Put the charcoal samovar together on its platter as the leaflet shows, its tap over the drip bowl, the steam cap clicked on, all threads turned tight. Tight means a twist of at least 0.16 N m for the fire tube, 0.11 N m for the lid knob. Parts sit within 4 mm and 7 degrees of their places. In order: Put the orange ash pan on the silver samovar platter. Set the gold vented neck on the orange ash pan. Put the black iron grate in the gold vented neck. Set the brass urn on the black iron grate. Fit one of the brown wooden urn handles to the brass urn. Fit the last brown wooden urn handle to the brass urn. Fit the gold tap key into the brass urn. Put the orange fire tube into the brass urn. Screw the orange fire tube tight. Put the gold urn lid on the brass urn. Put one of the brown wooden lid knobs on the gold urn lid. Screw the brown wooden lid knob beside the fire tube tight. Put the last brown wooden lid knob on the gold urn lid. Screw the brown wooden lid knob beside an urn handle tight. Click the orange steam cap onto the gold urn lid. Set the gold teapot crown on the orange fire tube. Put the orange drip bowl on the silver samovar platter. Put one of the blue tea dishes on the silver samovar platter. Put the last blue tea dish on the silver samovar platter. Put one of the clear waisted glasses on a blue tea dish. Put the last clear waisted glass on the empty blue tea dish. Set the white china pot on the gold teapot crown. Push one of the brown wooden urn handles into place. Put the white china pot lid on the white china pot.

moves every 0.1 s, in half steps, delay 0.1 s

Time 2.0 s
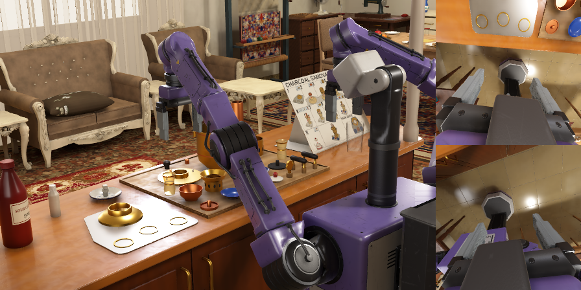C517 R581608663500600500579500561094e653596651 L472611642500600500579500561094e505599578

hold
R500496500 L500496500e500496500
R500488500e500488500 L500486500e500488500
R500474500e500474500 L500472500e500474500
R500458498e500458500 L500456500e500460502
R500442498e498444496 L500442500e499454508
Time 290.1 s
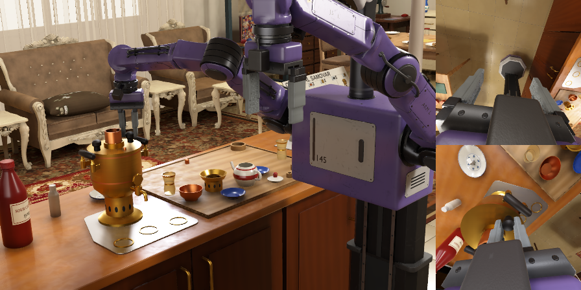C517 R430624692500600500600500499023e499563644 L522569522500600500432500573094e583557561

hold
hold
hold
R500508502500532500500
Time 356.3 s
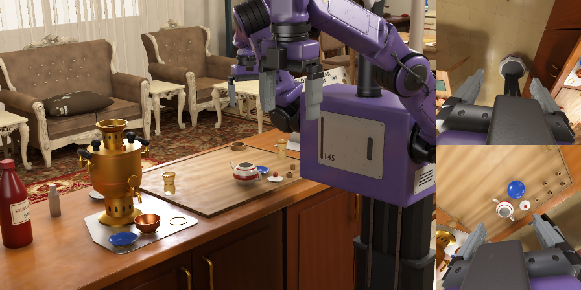C517 R521623761499600498597501525094e520541683 L530569526500600500431500572094e590558566

R530648526e408560587
R519652517e408572583
R513650509e418578579
R508644505e434576575
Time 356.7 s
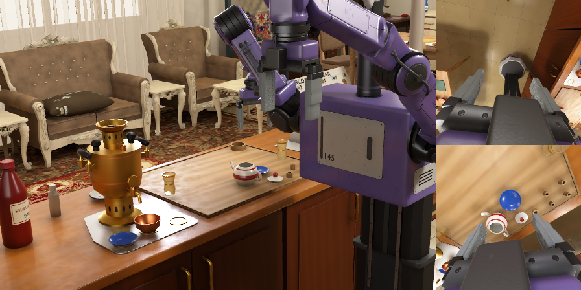C517 R526645766499600499597501526094e506549696 L530569526500600500431500572094e590558566

R506624502e449568562
R504600500e460558549
R504570500e473544534
R504546500
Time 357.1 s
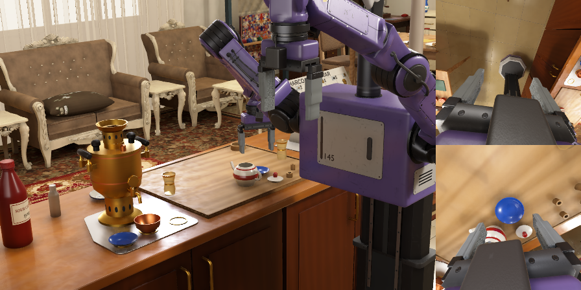C517 R526665767500600499597500526094e497560707 L530569526500600500431500572094e590558566

R502526500
hold
hold
R500500500
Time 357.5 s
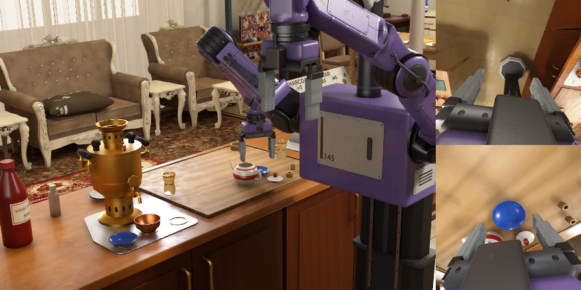C517 R527671767500600500597500526094e495563710 L530569526500600500431500572094e590558566

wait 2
R502518498
R504538496
R504556494e490528531
R502560496e484540529
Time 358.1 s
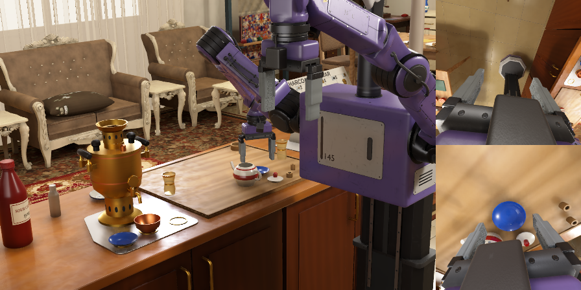C517 R527673767500600500597500526094e495564711 L530569526500600500431500572094e590558566

R502550498e484538525
R500538498e489528519
R502522498
hold
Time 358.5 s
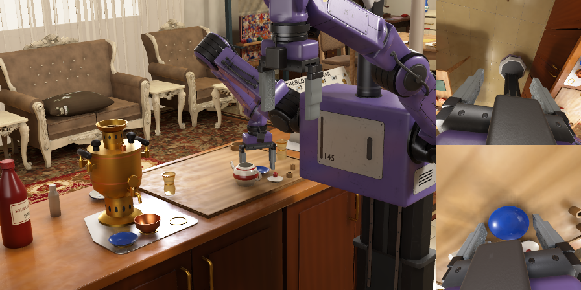C517 R527681766500600500597500526094e493569715 L530569527500600500431500572094e590558566

R502504500
R500500500500500500497
R500500500
R500500500500500500497
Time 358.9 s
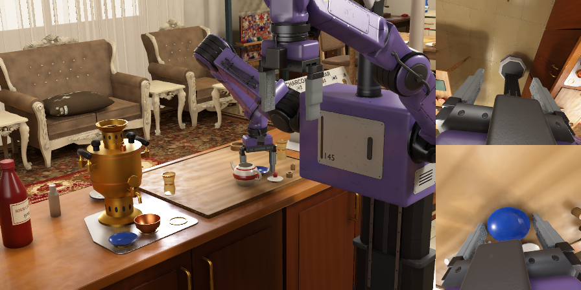C517 R527683766500600500597500526091e493570716 L530569526500600500431500572094e590558566

hold
R500500500500500500497
hold
R500500500500500500497
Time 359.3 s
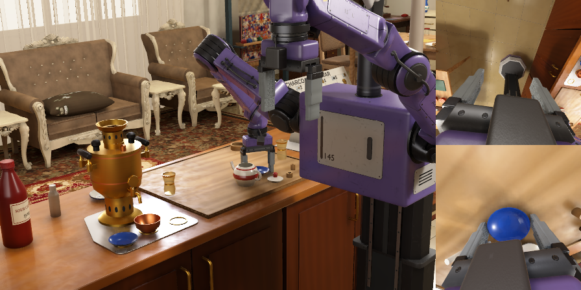C517 R527683766500600500597500526085e493570716 L530569526500600500431500572094e590558566

hold
R500500500500500500497
hold
R502500500500500500497
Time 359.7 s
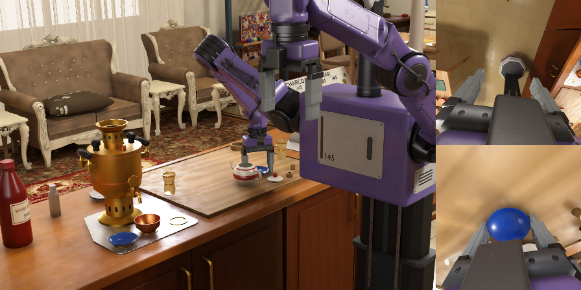C517 R527683766500600500597500526079e493570716 L530569526500600500431500572094e590558566

hold
hold
R500500500500500500497
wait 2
R500478500
R500454500
R500418498
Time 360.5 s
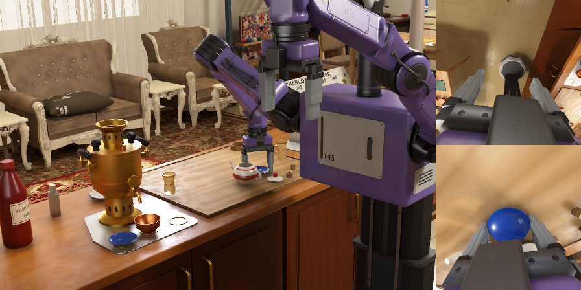C517 R527682766500600500597500526079e493570716 L530569526500600500431500572094e590558566

R495396492500498500500
R478394474500490500500
R456410451498480500500e502460392
R430444427498468500500e501466380
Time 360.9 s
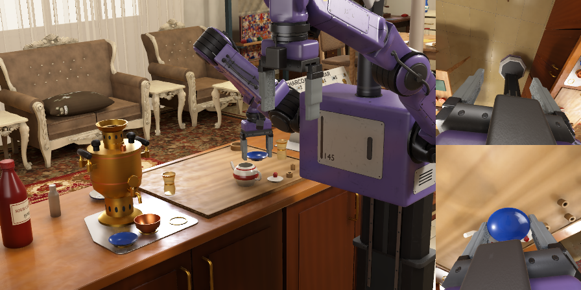C517 R526667764500600500596500528079e493564707 L530569526500600500431500572094e590558566

R411474409498460500500e504474373
R398494396500456500500e512480373
R393504390500454500500e518484372
R393506388500454500500e527488378
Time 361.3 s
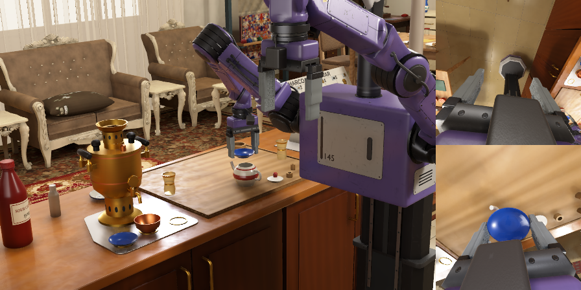C517 R512662751500600500588500547079e494559688 L530569526500600500431500572094e590559566

R393506388498452500500e533492385
R391506388498452500500e538496395
R391506386498452502500e541500403
R391506386498452502500e539502413
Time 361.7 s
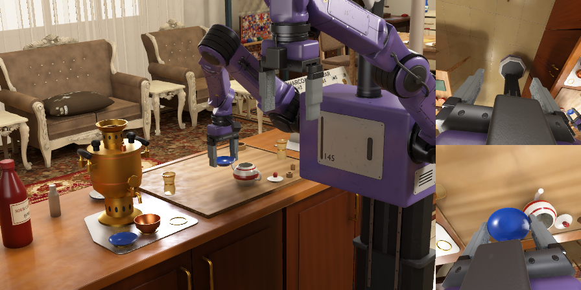C517 R496663734500600500574499567079e498558669 L530569526500600500431500572094e590559566

R391506386498452502500e538504423
R393504384498452500500e537508431
R396504380498452500500e537510437
R408504373498452500500e541510439
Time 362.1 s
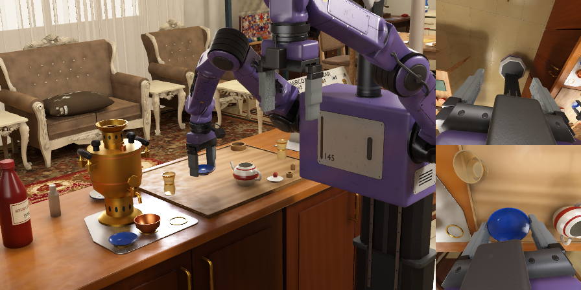C517 R479664717500600501555499584079e504558655 L530569526500600500431500572094e590558566

R421502364498454502500e547510438
R439500356498454502500e557508437
R454498351498456502500e564496451
R471498354498458500500e564478477
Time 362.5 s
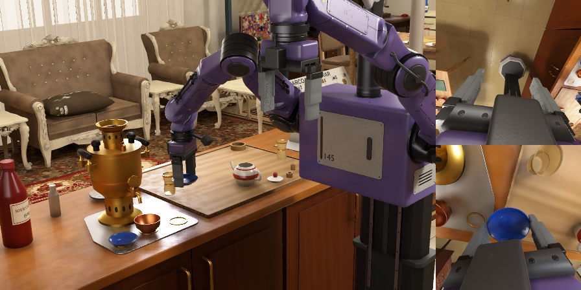C517 R468664696500600501533499595079e511560645 L530569526500600500431500572094e590558566

R480500365498462500500e554464504
R486512393498470502500e530466520
R488526423498478502500e504476526
R492534454e486486527
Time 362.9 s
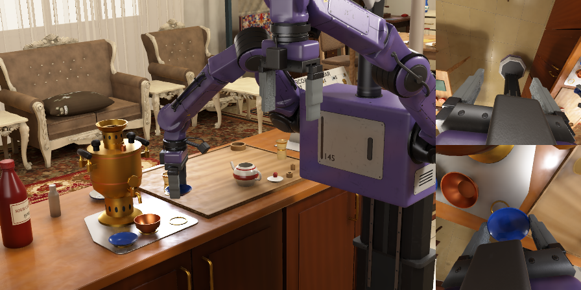C517 R465665676500600501514499599079e520557643 L530569526500600500431500572094e590558566

R494532476e480492526
R497522490e483496519
Re491498511
hold
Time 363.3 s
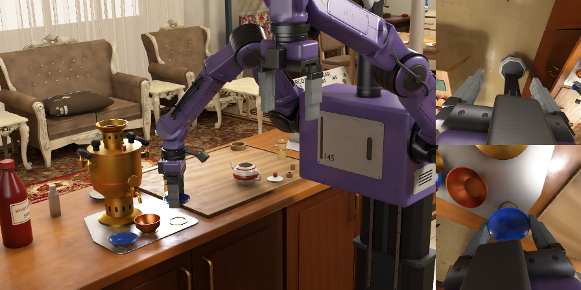C517 R464670672500600500510500599079e518555646 L530569526500600500431500572094e590558566

hold
hold
hold
R500516502
R500532502
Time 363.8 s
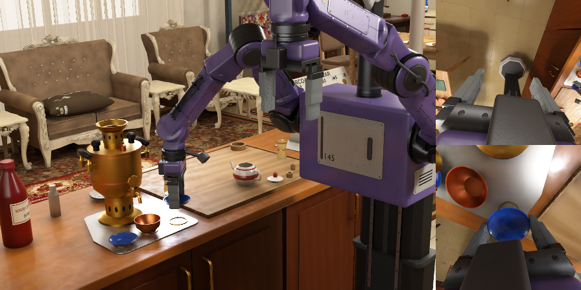C517 R464670672500600500510500599079e517555647 L530569526500600500431500572094e590558566

R500550502
R498556502
R498552500
R500542500
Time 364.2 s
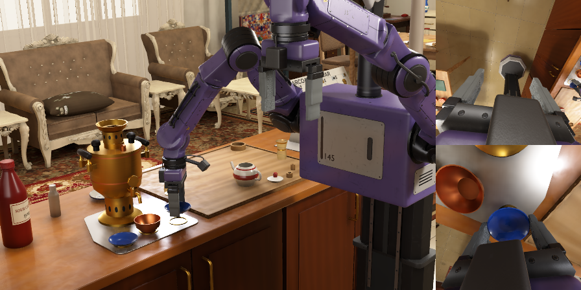C517 R464677672500600500510500599079e513557647 L530569526500600500431500572094e590558566

R500530500e478516500
R502522500e484512499
R500518500e488510499
R500514500e490508501
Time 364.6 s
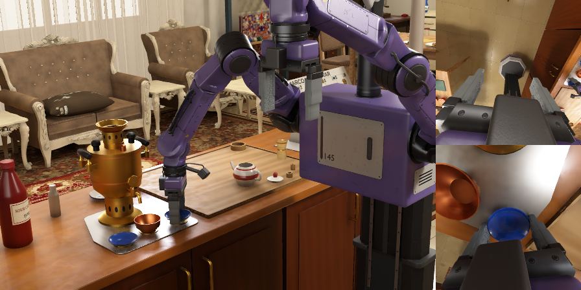C517 R464682672500600500510500600079e508560648 L530569526500600500431500572094e590558566

R500510500
hold
hold
hold
R502502500500500500511
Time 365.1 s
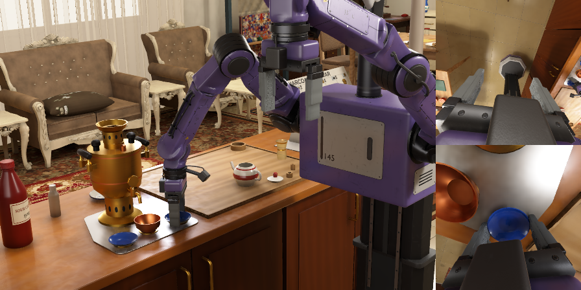C517 R463684672500600500510500599079e507561648 L530569526500600500431500572094e590558566

hold
hold
hold
R500490500
R500472500
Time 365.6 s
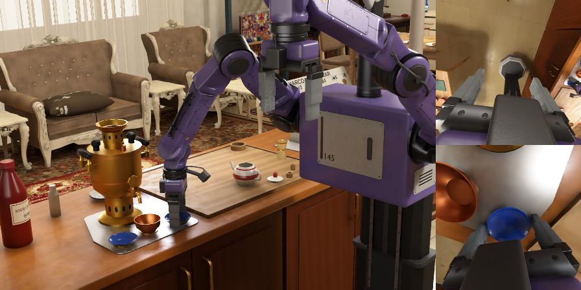C517 R464684672500600500510500599090e507561648 L530569526500600500431500572094e590558566

R500452504
R503434508500502500500
R508434523500508500497
R515444545500516500500e531474510
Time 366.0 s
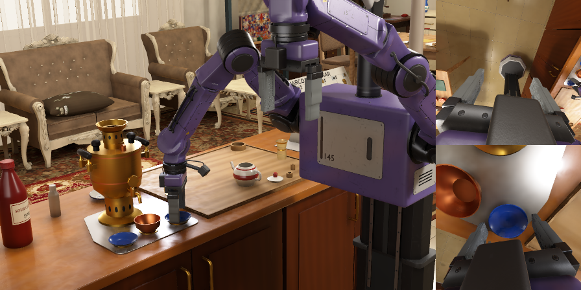C517 R464678673500600500510500599090e511558648 L530569526500600500431500572094e590558566

R526458572500526498497e513478519
R532466598500536498500e502480530
R531468616500542500497e491480539
R526466624500546500500e483484543
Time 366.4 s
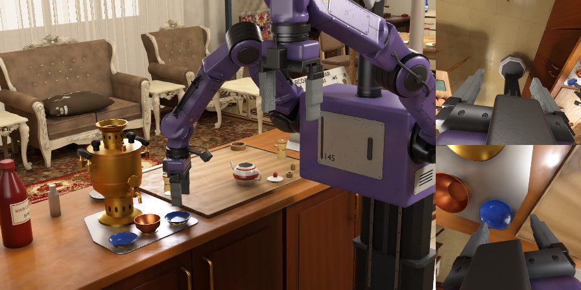C517 R467670682500600500521500598084e515554650 L530569526500600500431500572094e590558566

R507462624500548500497e475492542
R489458621500548500500e465500543
R465456617500548500497e455508544
R444454613502546500500
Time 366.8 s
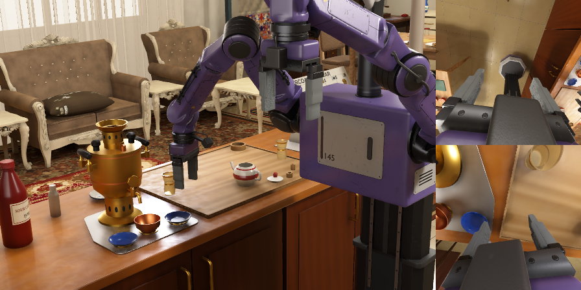C517 R469665701499600499545501589078e511552657 L530569526500600500431500572094e590558566

R432456606502544500497
R429458594502540500500
R440474577502534500497
R456498556502524500500
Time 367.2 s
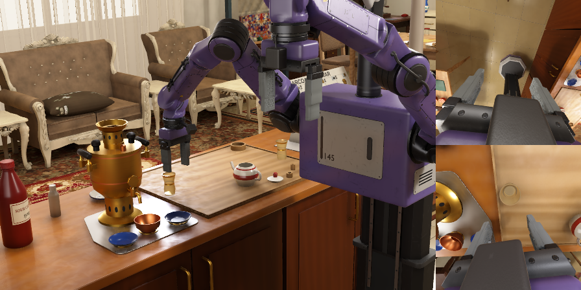C517 R460658717500600499565501576072e504554665 L530569526500600500431500572094e590558566

R473518534500516500497
R485526517
R492522507500504500497
R498514500
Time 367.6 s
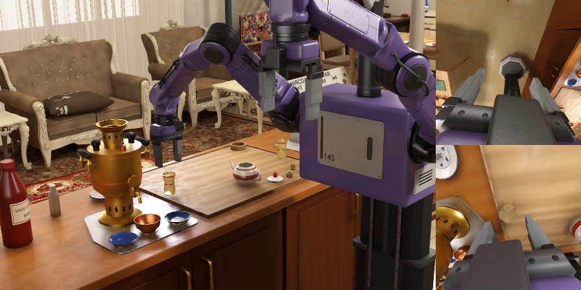C517 R454659724500600499573500568066e498557670 L530569526500600500431500572094e590558566

R500506498502500502497
Re498504494
hold
R500500500500500500500
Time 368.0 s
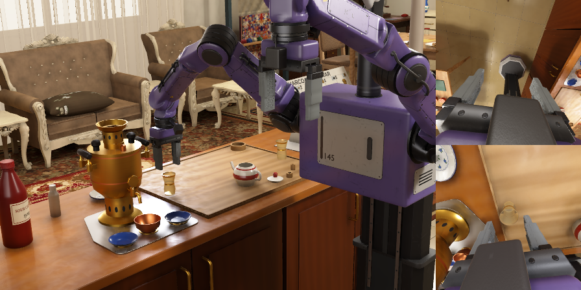C517 R453660724500600500574500568060e497558670 L530569526500600500431500572094e590558566

hold
hold
R500518504
R500534506
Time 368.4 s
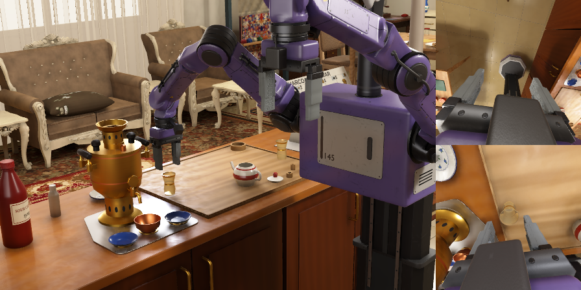C517 R453660724500600500574500568060e497558670 L530569526500600500431500572094e590558566

R500550506
R500554504
R498548502
R500536500
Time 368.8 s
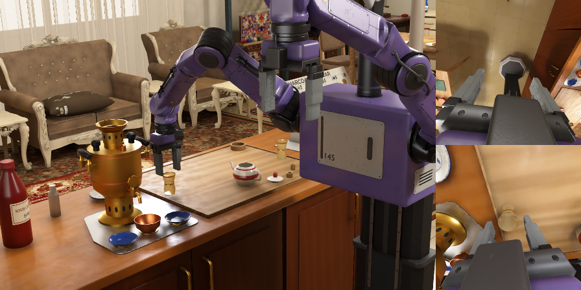C517 R453666725500600500573500568060e494560672 L530569526500600500431500572094e590558566

R500520500
hold
hold
R500500500500500500497
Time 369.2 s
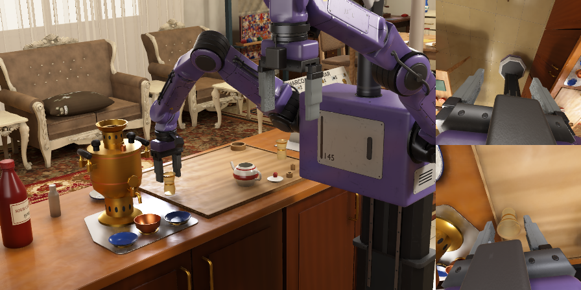C517 R453671725500600500574500568060e492562674 L530569526500600500431500572094e590558566

hold
R500500500500500500497
hold
R500500500500500500497
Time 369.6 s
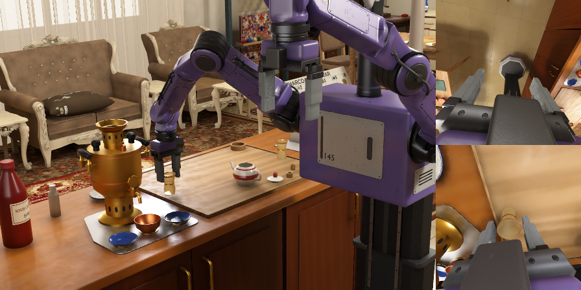C517 R453671725500600500573500568053e492562674 L530569526500600500431500572094e590558566

hold
R500500500500500500497
hold
R500500500500500500497
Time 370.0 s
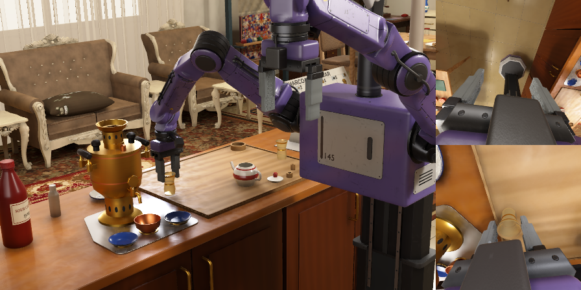C517 R453671725500600500573500568047e492562674 L530569526500600500431500572094e590558566

hold
R502500500500500500497
hold
R502500500500500500497
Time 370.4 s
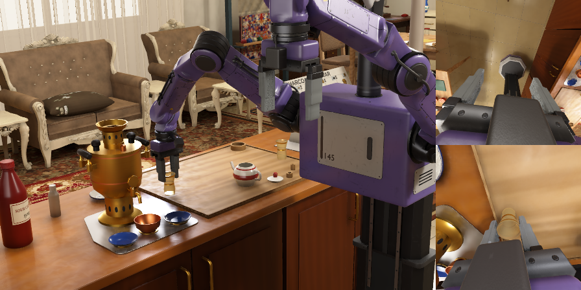C517 R453671725500600500573500568042e492562674 L530569526500600500431500572094e590558566

hold
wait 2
R500480500e507496489
R500456500e517486485
R500418500e532472475
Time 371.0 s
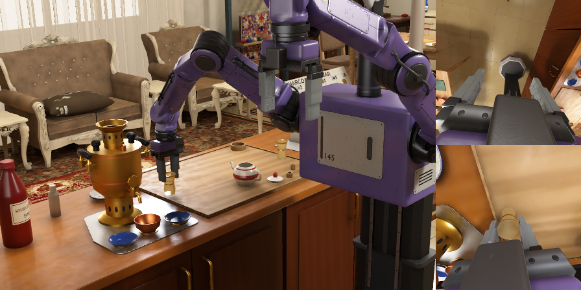C517 R453671725500600500573500568041e492562674 L530569526500600500431500572094e590558566

R500390500e546462474
R502366500e556456474
R502356498e560456475
R503352490e562456473
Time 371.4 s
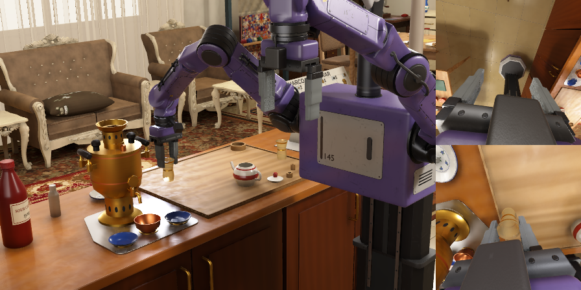C517 R453657725500600500573500568041e498557670 L530569526500600500431500572094e590559566

R502354476e564460471
R504368450e569466461
R504386419e572476448
R505420387500498500500e573486434
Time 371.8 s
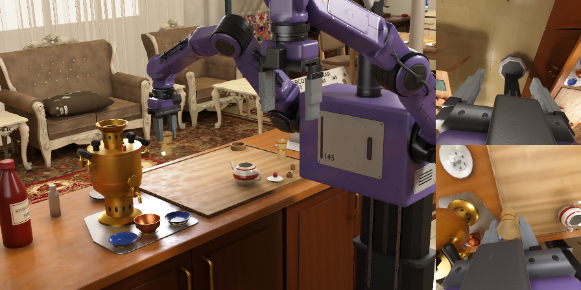C517 R453634722499600500574500568041e508551665 L530569526500600500431500572094e590558566

R506450365e571498426
R505480353e564508425
R501496350e559514429
R490506348498498498500e547520436
